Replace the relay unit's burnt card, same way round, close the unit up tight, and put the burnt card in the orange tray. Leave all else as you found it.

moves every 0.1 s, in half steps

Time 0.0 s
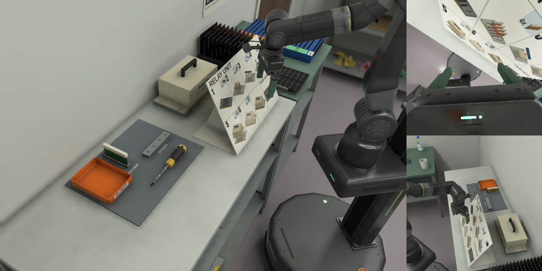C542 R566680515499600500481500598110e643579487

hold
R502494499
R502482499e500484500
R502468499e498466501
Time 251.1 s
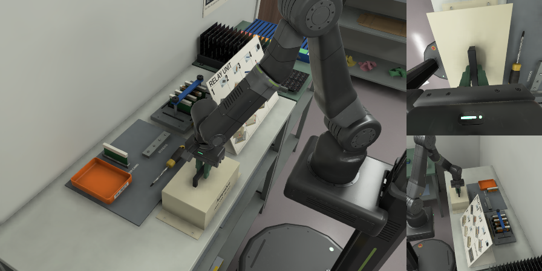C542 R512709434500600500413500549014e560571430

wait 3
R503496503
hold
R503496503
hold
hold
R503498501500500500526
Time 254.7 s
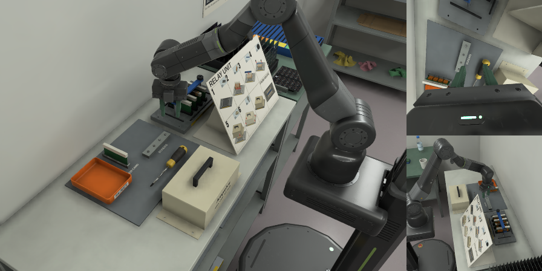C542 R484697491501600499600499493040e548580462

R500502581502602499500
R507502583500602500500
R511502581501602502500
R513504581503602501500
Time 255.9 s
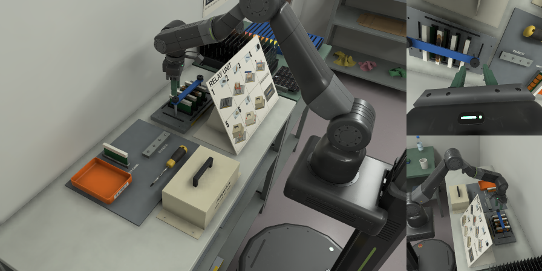C542 R486699529500600500486500401040e546589481

hold
hold
hold
R500498496
hold
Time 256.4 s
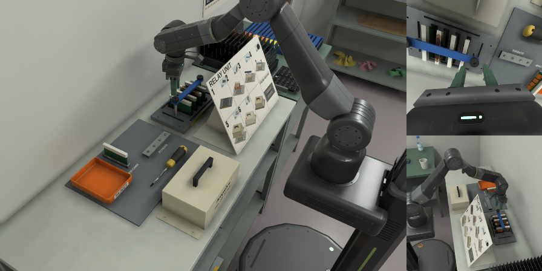C542 R486699529500600500486500401040e546589481

hold
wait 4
R501514497
R503530497
R504540499
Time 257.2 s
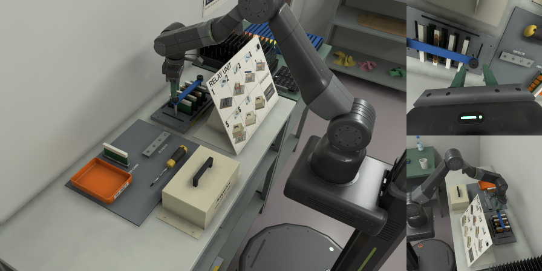C542 R486702529500600500486500401040e545590481

R502540499
R502532499
R502522499
R502512499
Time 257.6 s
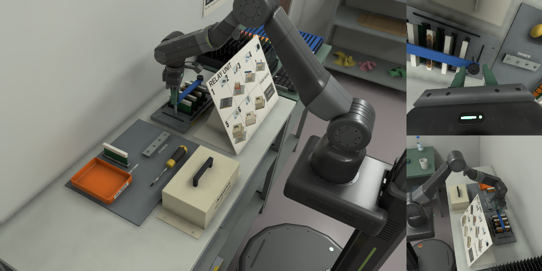C542 R486709529500600500486500401040e542593483

hold
hold
R502498499500500500460
hold
R502498499
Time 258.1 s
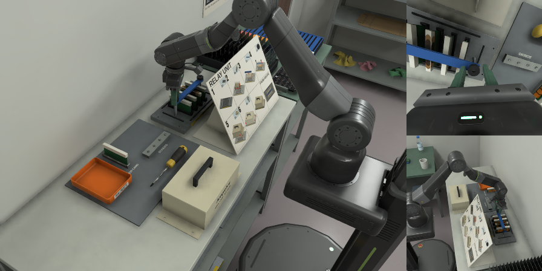C542 R486710529500600500486500401040e542594483

hold
hold
hold
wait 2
R501498497500454500500
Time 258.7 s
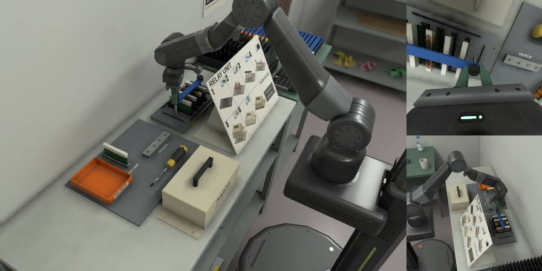C542 R486710529500600500489500401025e542594483

R501496497500410500500
R501496497500392500500
R501496497500390500500
R501494497500390500500
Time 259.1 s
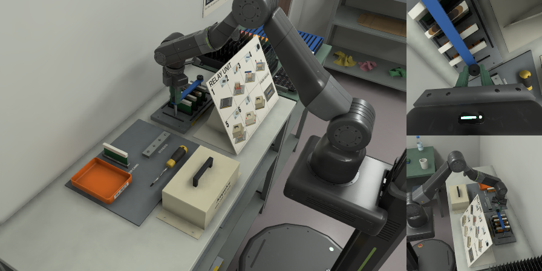C542 R486710529500600500564500423025e542594483

R501494497498390501500
R501494497498390501500
R501494497498390501500
R501494497498390501500
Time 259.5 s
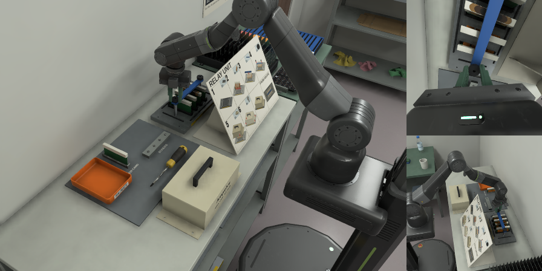C542 R486710529500600500600500494025e542594483

R501494497498390501500
R501494497498390501500
R501494497498390501500
R501494497498390501500
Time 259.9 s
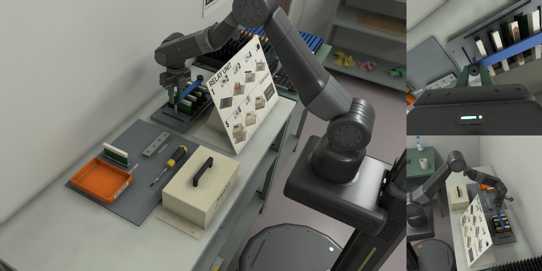C542 R486710529500600500572500569025e542593483

R501494497498390501500
R501494497497392499500
R501494497499392498500
R501494497500390500500
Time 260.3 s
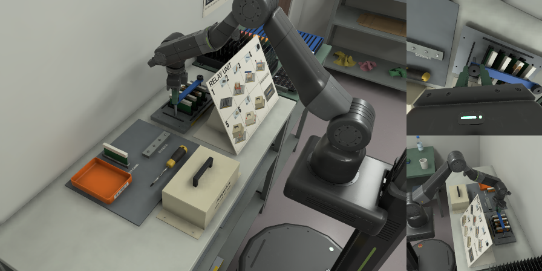C542 R486710529500600500500500600025e542593483

R501494497498390501500
R501494497498390501500
R501494497498390501500
R501494497498390501500
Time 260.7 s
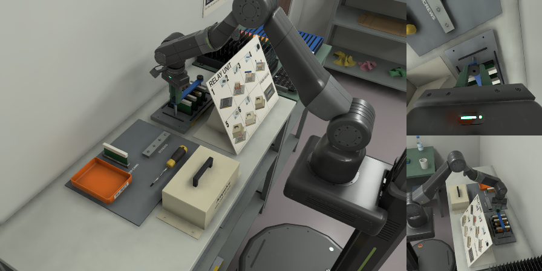C542 R486710529500600500427500568025e542593483

R501494497498390501500
R500494496498390501500
R500494496498390501500
R500494496500392500500
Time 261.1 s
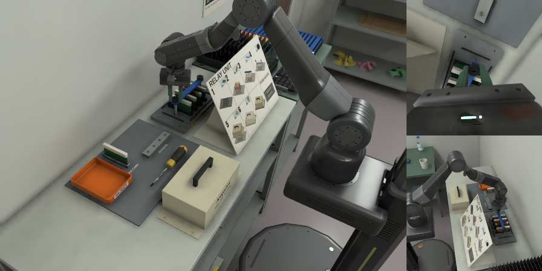C542 R486710529500600500400500493025e542593483

R501494497500392500500
R501494497498390501500
R501494497498396501500
R501494497500436500500
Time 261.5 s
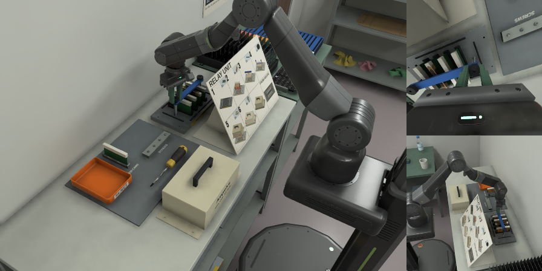C542 R486710529500600501432500427025e542593483

R501494497500478500500
hold
hold
R501496497499500498510
R501498497499508498509
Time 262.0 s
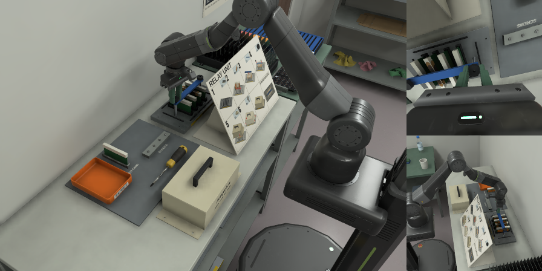C542 R486710529500600500435500424025e542593483

R501498497500548500500
R501498497500590500500
R501498497500610500500
R502500499500612500500
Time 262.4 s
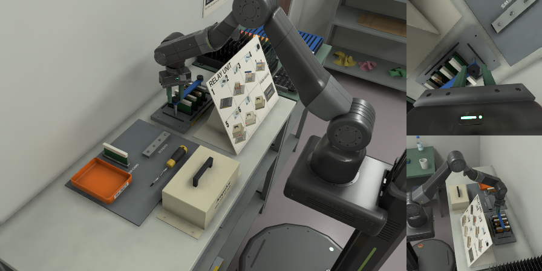C542 R486710529500600500405500468034e542593483

R502500499500612500500
R502500499500612500500
R502498499500612500500
R502498499500612500500
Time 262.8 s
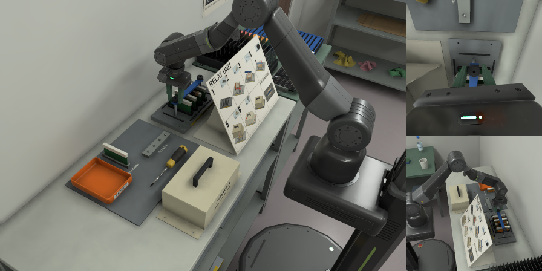C542 R486710529500600500408500539034e542594483

R502498499500612500500
R502498499500612500500
R502498499499612498500
R502498499499612498500
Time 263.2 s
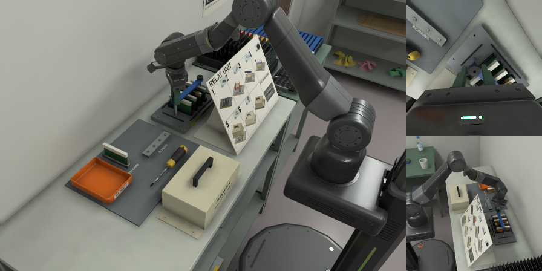C542 R486710529500600500467500595034e542594483

R502500499502610499500
R504498499502610499500
R501498497500612500500
R502498499500612500500
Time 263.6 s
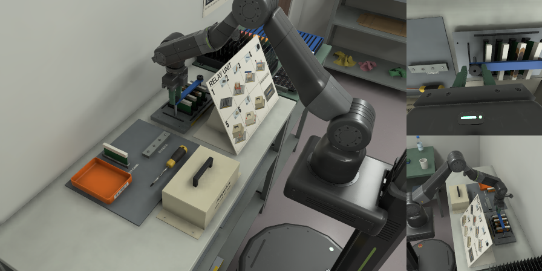C542 R486710529500600500548500588034e542594483

R502498499500612500500
R502498499500612500500
R502498499500612500500
R502500499500612500500
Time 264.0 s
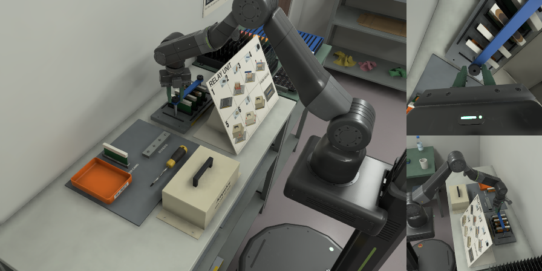C542 R486710529500600500599500514034e542594483

R502498499502612499500
R502498499502612499500
R501498497500612500500
R502498499500612500500
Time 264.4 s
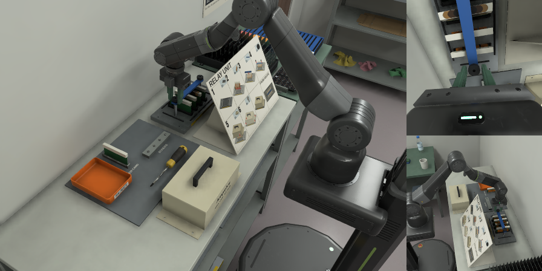C542 R486710529500600500577500436034e542594483

R502498499502612499500
R502498499502612499500
R501498497501610502500
R502498499501604502500
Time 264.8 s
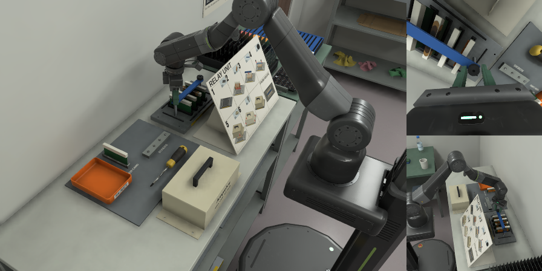C542 R486710529500600500504500400034e542594483

R502500499500566500500
R500500500500524500500
hold
R502498499500500500466
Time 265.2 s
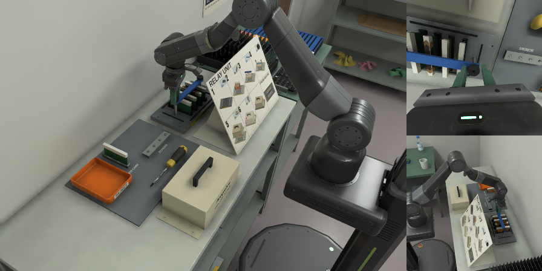C542 R486710529500600500475500403034e542594483

hold
hold
hold
R501498497500492500500
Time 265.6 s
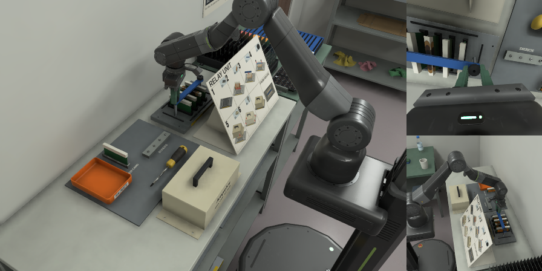C542 R486710529500600500475500403026e542594483

R501498497500452500500
R501496497500412500500
R501496497500392500500
R501496497500388500500
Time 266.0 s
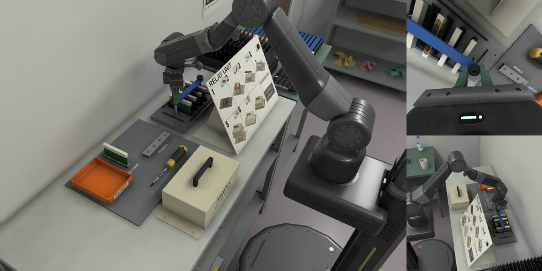C542 R486710529500600500528500404026e542594483

R501494497500388500500
R501494497498388501500
R501494497498388501500
R501494497498388501500
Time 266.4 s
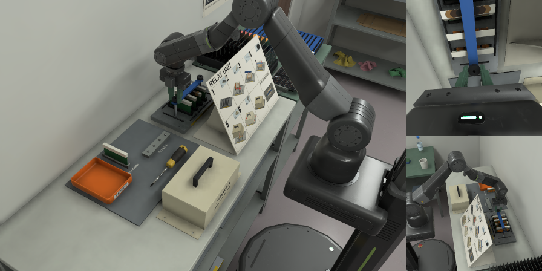C542 R486710529500600500590500456026e542594483

R501494497498388501500
R501494497498388501500
R501494497498388501500
R501494497498388501500
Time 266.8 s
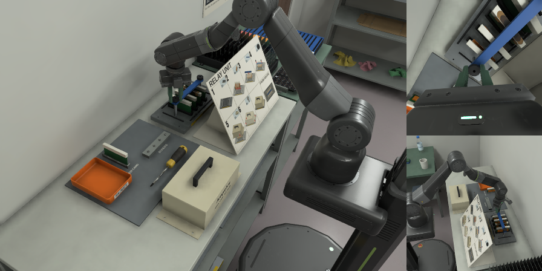C542 R486710529500600500593500537026e542593483

R501494497498388501500
R501494497500388500500
R501494497500388500500
R501494497498388501500
